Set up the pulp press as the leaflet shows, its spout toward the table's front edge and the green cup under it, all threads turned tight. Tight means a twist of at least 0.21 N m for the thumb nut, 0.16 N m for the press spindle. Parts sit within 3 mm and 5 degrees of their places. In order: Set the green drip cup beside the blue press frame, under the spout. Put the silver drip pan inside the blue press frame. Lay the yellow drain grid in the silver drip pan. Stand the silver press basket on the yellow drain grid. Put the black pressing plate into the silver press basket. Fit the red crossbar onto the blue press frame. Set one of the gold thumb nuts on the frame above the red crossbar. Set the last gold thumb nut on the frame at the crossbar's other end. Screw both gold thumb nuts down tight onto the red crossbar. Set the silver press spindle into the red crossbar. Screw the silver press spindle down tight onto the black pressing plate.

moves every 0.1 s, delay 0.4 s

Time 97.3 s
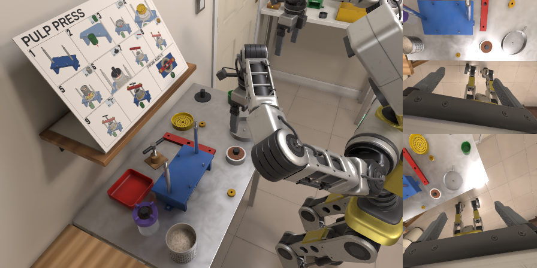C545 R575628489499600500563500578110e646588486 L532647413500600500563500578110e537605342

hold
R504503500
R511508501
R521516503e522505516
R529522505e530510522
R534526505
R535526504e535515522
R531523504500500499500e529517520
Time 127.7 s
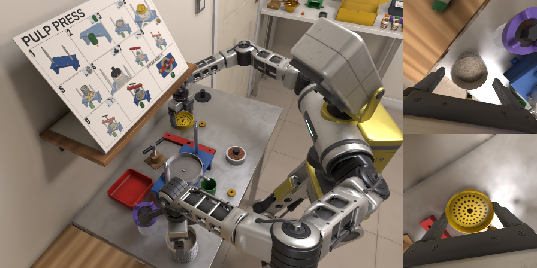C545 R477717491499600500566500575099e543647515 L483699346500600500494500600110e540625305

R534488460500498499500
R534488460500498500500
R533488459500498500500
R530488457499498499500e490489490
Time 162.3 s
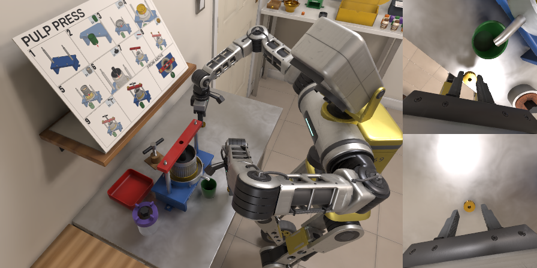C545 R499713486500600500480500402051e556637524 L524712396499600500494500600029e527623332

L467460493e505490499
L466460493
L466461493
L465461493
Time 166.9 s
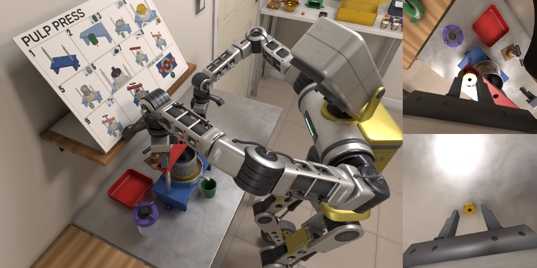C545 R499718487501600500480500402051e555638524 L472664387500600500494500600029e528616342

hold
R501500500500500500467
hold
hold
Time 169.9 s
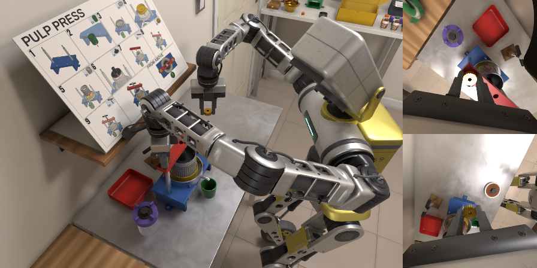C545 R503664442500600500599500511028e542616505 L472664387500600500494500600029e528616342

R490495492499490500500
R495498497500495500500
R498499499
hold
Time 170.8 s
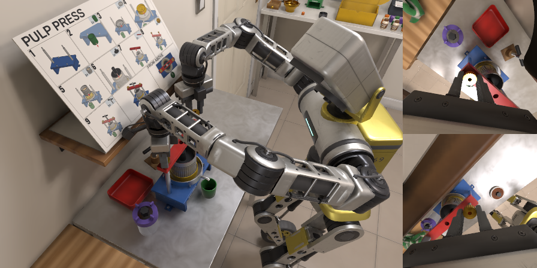C545 R493656431500600500583500555028e533614489 L472664387500600500494500600029e528616342

R500503498500500501500
R501504498
R500504500
R500505500
R500505500
R500505500
R500505500
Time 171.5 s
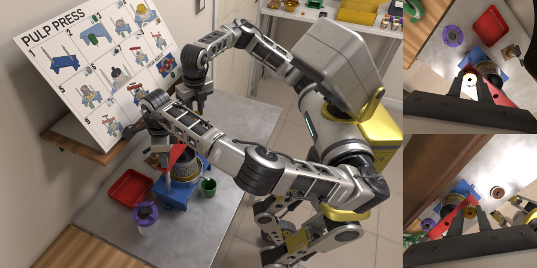C545 R494657430500600500583500555028e533614490 L472664387500600500494500600029e528616342

R500505500
R500505500
R500505500
R500505500
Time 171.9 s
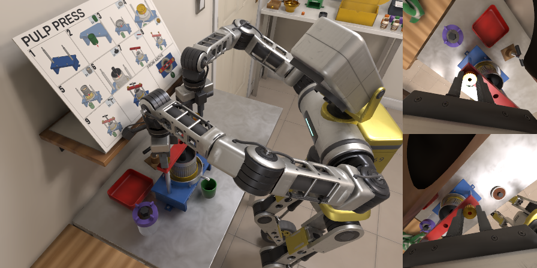C545 R494659430500600500583500555028e533615490 L472664387500600500494500600029e528616342

R500505500
R500506500500499500500
R500506500
R500505500
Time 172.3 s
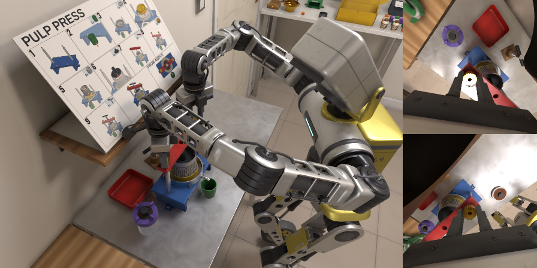C545 R494662430500600500583500555028e533616490 L472664387500600500494500600029e528616342

R500500500
hold
hold
hold
hold
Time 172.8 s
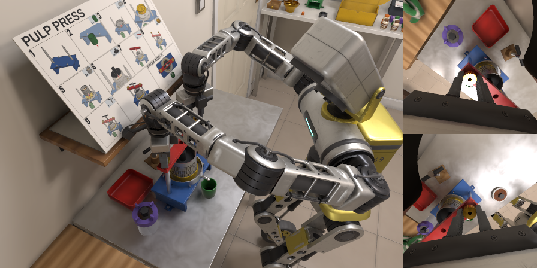C545 R494663431500600500583500556028e532617491 L472664387500600500494500600029e528616342

hold
R500501499501512502500 L500501500501520502500
R499502499501524504500 L500502500501541504500
R499504499501528505500 L499504500501547505500e500503489
R499505499501528505500 L499505500500547504500e501503490
R499505499500528504500 L499505500499548503500e499505493
R500504499498528503500 L500505500497548502500e498506497
R500504499498528502500 L500505499496548502500e498506498
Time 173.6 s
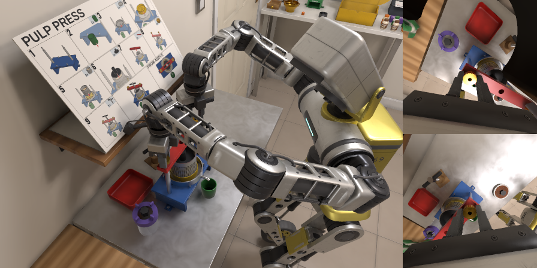C545 R494663431498600502592502540028e533616491 L472664387497600501524499597029e528617339

R500504499498528501500 L499504499496548502500e498505499
R500504499498528501500 L499504499496548502500e498505500
R500504499498528502500 L499504500497548502500e498506499
R500504499498528502500 L499504500497548502500e499505499
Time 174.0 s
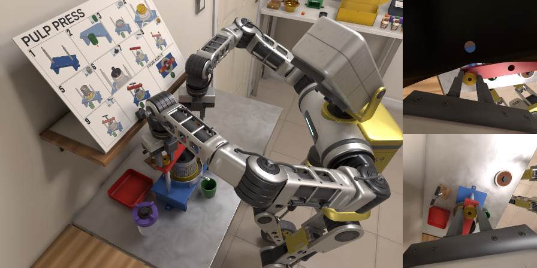C545 R494664431494600504600506499029e534613490 L472664387494600504582503557029e528618336

R500504499498526501510 L499504500497545502510e499504499
R500504499499516501500 L499504500498528502500
R499502500500503501500 L499504500499507501500
R500499500501479500500 L500500499501479500500
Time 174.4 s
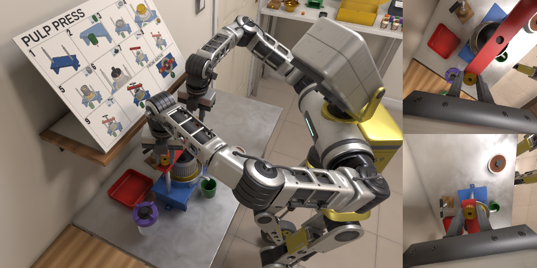C545 R494664431494600503590507458029e535612490 L472664387495600504599506487030e527620336

R500499500503457499500 L500499500503456499500
R500500500504447498500e497506501 L500500500503447499500e502494500
R499501500504446498500 L500500500503446498500
R500500500503446498500 L500499500504446498500
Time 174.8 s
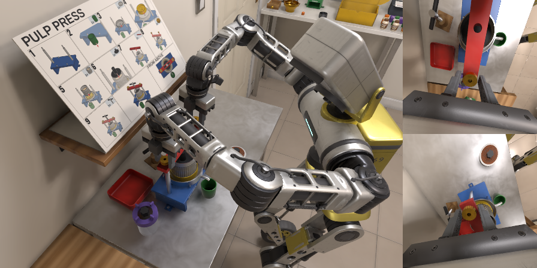C545 R493665430493600503578507438039e535611490 L472665387495600503585506448040e527622336

R500500500503446498500 L500500500503446498500e502494502
R500500500504446498500 L500501499503445498500
R501500500504445498500e498505500 L500500500503445498500
R500500500503445498500 L500500500504446498500
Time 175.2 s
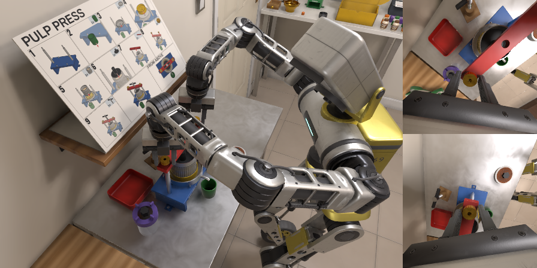C545 R493665430493600503600507506039e534614491 L472665387494600503598505519040e527620336

R500500500503446498500 L500500501503446498500e503493502
R500501500504446498500 L500500500503446498500
R500500500504446498500 L500500500503446499500
R500501500504446498500 L500500499503445498500e504493501
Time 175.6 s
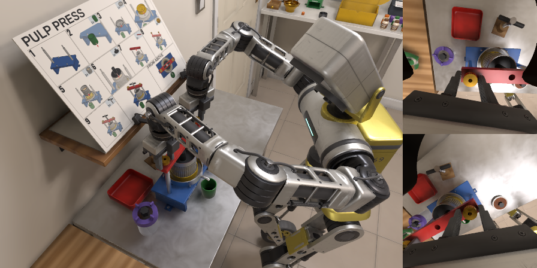C545 R494665430493600503563502578039e532618491 L472665387494600503552500585040e528618337

R499500500503449498461 L500500500503449498461
R500500500502468499500 L500500501502468499500
R501500499500492500500 L500500500501492500500
R501500499499520501500e502494500 L500500500499521501500
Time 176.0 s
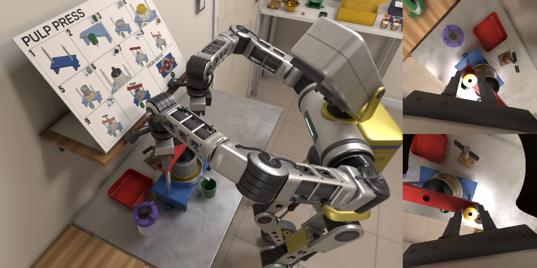C545 R494665430494600503485496599039e531621491 L472665387494600503473495596040e529616337

R501500499498543501500 L500500500498543502500
R501500499497553502500 L500500500498553502500e498505497
R501500499496555502500 L500500500497555502500
R501500499496555502500 L500500500496554502500
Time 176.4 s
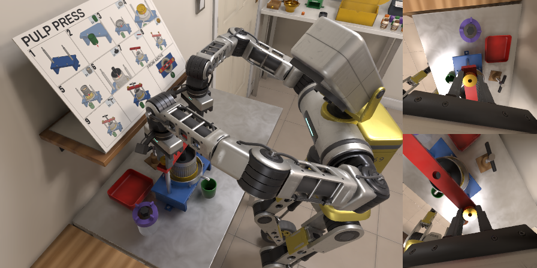C545 R493665430493600503441494581029e530623492 L472665387494600503431494572029e529614338

R501500499496555502500e504491499 L500500500496554502500e498505500
R500500499496556502500 L500500500497554502500
R500499499496556502500 L500500499497555502500e499504498
R500499498496555503500 L500500499496555502500
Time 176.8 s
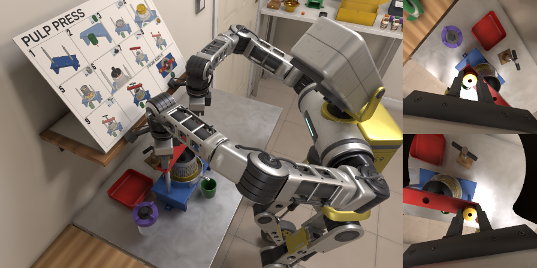C545 R493665431493600503509497600029e531620492 L472665387494600504498496600029e529616337

R500499498495554504500 L500500499496554503500
R500499498495554504500e505491502 L500500499496554503500e499503499
R500499499496554504500 L500500499496555503500
R500499499496554504500 L499500499497555504500
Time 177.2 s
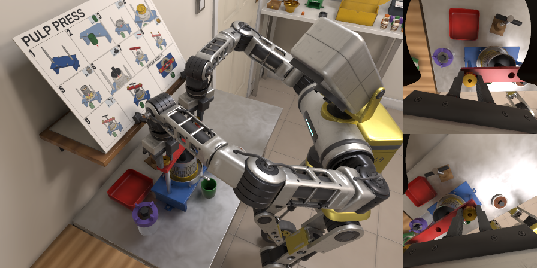C545 R493665431495600505581502559028e532617491 L472665387495600504572501569029e528619336

R500499499497551504510 L499500499498551503510e500502498
R500499499498532503500 L499500499498532503500
R500500500500508501500 L500500500500508502500
R499500501501480499500e500500500 L500500501502479500500
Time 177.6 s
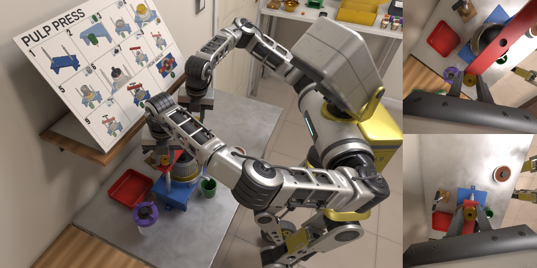C545 R494665431495600504598506481029e534613490 L472665387495600503600505493029e527621337

R499500500503457499500 L500500501503456499500
R500500500503447499500 L500500500503447498500
R501500500503446498500 L500500500503446498500e502495501
R500500501504446498500 L500500500503446498500
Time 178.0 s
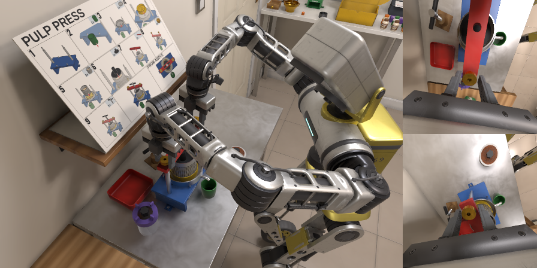C545 R494665430494600503578507438039e535612490 L472665387494600503585507448039e527621336

R500500500504446498500 L500499500503446498500
R500500500503445498500e497506501 L500500500503445498500e503495501
R499501500503445498500 L500500500504445498500
R500500500504446498500 L500500501504446498500e503493501
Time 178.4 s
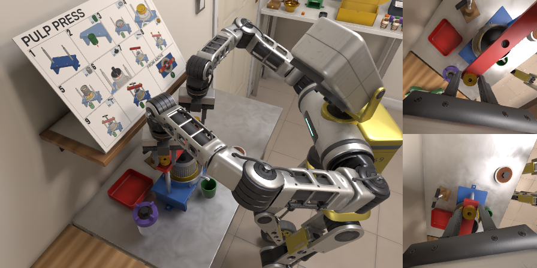C545 R494665430493600503600506506039e534614491 L472665387494600503598505519039e527620336

R500500500504446498500 L500500500503446498500
R500500500503446498500 L500500500503446498500
R500500500503446498500e498505501 L500500500503446498500e503495501
R500500500504445498500 L500500500503445498500
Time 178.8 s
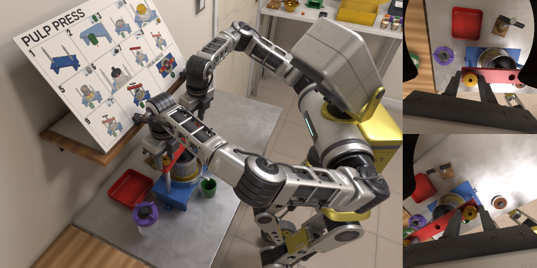C545 R493665430493600503562502578039e532618491 L472665387494600503552500585039e528618336

R500500500504449499461 L500500500503449499461
R500501500502468499500 L500500500502468499500e502495501
R500500499500492499500 L500500500501492500500
R500500499499521500500 L500500500499521501500
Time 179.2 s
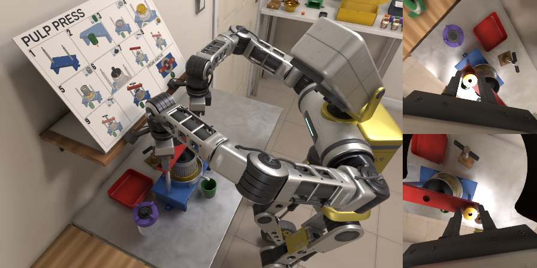C545 R493665430494600503485496599039e531621492 L472665387494600503472495596039e529616337

R500500499498543502500e503493500 L500500500498544501500
R500500499497553502500 L500500500497553502500
R500500499496555502500 L500500500497554502500e499504498
R500500499496554502500 L500500500497554502500
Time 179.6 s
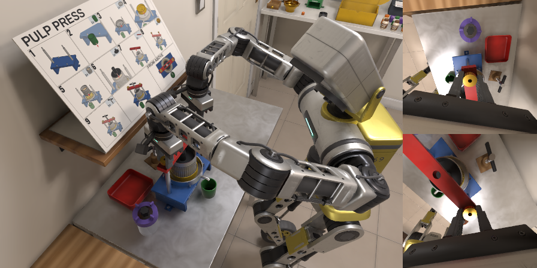C545 R493665431494600503441494581029e530623492 L472665387494600503431494572029e529614338

R500500499496554503500 L500500500497554502500
R500500499496554503500e504491500 L500500499496555502500e499504499
R500500499496554503500 L500500499496555502500
R500500499495555503500 L500500499496554503500
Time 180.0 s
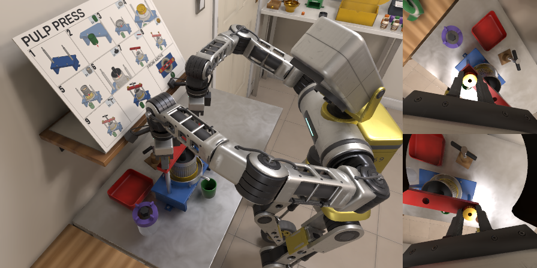C545 R493665431494600504511497599028e531620491 L472665387494600503498496600029e528616337

R500500498495555503500 L500500499496554503500e499502500
R500500498496554503500 L500500499496554503500
R500500499496554504500e505490500 L500499499496555504500
R500499499496555504500 L499499499496555504500
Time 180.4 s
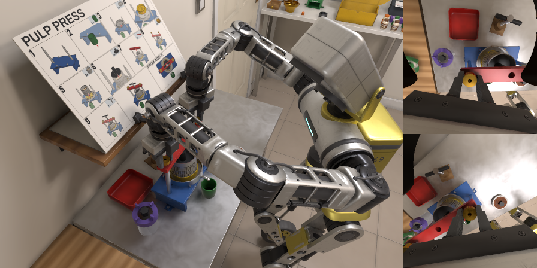C545 R493665431494600504580502560028e532616491 L472665387495600504572501569029e527619336

R500499499497551504500 L499499499497551504500
R500499499498531503500 L499499499498531503500
R500499499500511502500 L499499499500511502500
Le502496498
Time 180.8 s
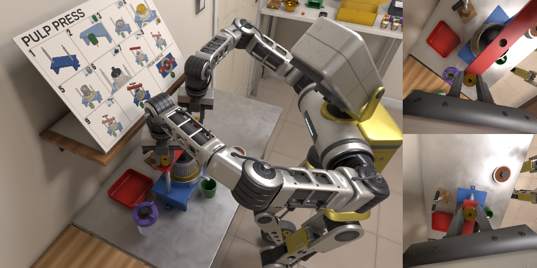C545 R494665431495600504598505481029e534613490 L472665387496600504600505493029e527621336

hold
hold
R500499499500500501510 L499499499500500502510
R500499499501497501500 L499499499500497501500
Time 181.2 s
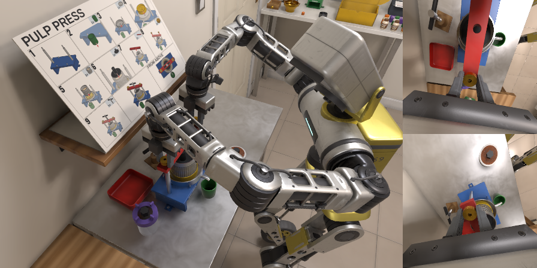C545 R494665431494600503577506436029e535612490 L472665387495600503584505447029e526623336

R500499499502477500500 L499499499502477500500
R500500500503456499500e498504501 L500500501503456499500
R499501501504447498500 L500501501503447499500
R500500501504446498500 L500500501503446499500e502495500
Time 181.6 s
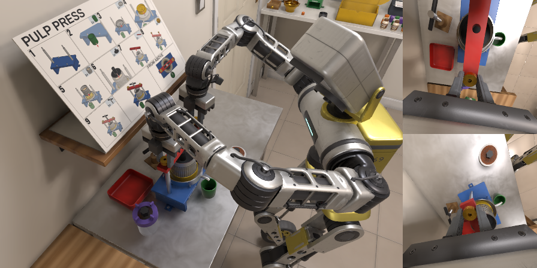C545 R494665430494600502576506436036e535612490 L472665387495600503584506446029e527622336

R500500500503446498500 L500500499503446498500
R500500500503446498500 L501500500504446498500e502494500
R500500500503446498500 L500501500503446498500
R500500500503445498500e498505501 L500500500503445498500
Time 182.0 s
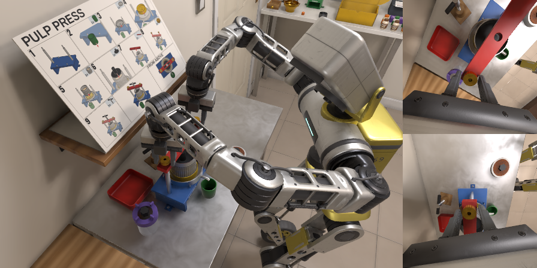C545 R494665430494600503599507486039e534613490 L472665387494600503600506498039e527621336

R499500501504445498500 L500500501503445498500
R500500500504446498500 L500499501503446498500e504494501
R500501500503446498500 L500500500503446499500
R500500500503446498500 L500500500504446499500e502493501
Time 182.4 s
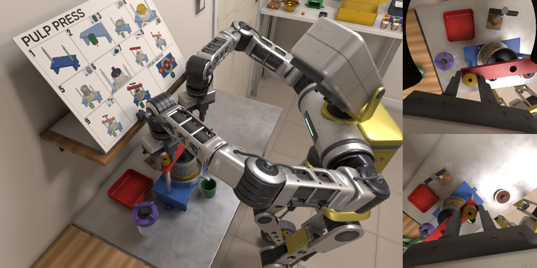C545 R494665430494600503578503563039e532617491 L472665387494600503569502572039e528619336

R500500500504446498500 L500500500504446498500
R500500499503449499461 L500500500503449498461
R500500500502468499500 L500500500502468499500
R500500501501492500500 L500500500501492500500
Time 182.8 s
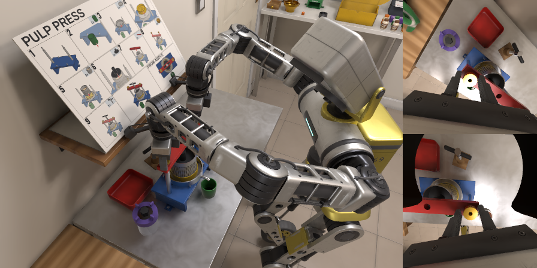C545 R493665430494600503505497600039e531620491 L472665387494600503493497600039e528616337

R501500500499520501500e502494500 L500500500499520501500e500499500
R501500500497543502500 L500500500498543502500
R501500499497553502500 L500500500497553502500
R501500499497555501500 L500500500497555502500e498505499
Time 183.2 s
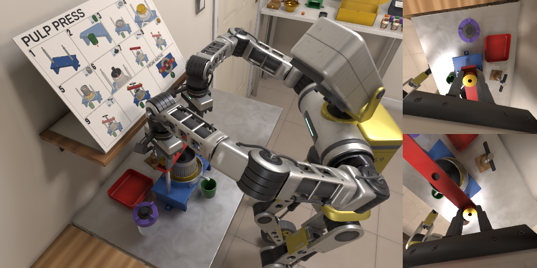C545 R493665430493600503441494581029e530623492 L472665387494600503431494572030e529615338

R501500499496555501500e503492499 L500500500497555502500
R501500499496555502500 L500499500496554502500
R501500499496555503500 L500499499496554502500
R501500499496555503500 L501500499496554502500e498504499
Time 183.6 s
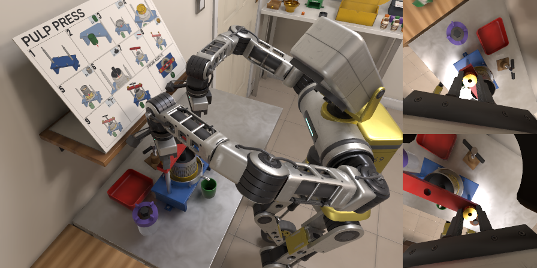C545 R493665431493600504489496599029e531621492 L472665387494600503477495597030e529616337

R500499498495554502500 L500500499496554502500
R500499498495554503500e505491500 L500500499496555503500
R500499499496555503500 L500500499496555503500
R500499499496555503500 L500500499496554503500e500501499
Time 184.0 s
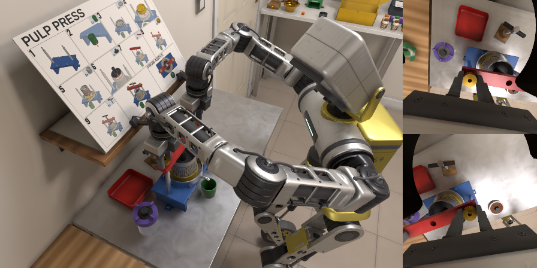C545 R493665431494600504566501575029e532618491 L472665387494600504556500583029e528619336

R500499499496554504500 L500500499496554503500
R500499499497550504510 L499500499497551503510
R500499499499532503500 L499499499498532503500
R500499499500509501500 L500499499500508502500
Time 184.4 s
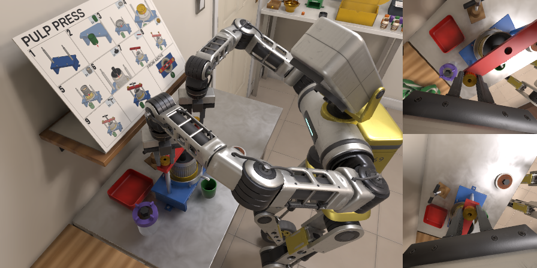C545 R494665431495600504600505501029e533614490 L472665387495600504599504514029e527621336

R500500501501480500500 L500500500502480500500e502496498
R499500501503456499500e498505501 L500500501503457499500
R499500500504447498500 L500500501503447498500
R500500500503446498500 L500500500503446498500
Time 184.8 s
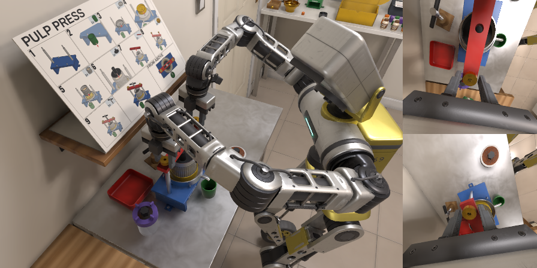C545 R494665430494600503578507438039e535612490 L472665387495600503585506448039e526622336

R500501500503446498500 L500500500503446498500e502495501
R500500500504446498500 L500500501503446498500
R500500500504445498500e498505500 L500500500503445498500
R500500500503445498500 L500500500504445498500e502494501
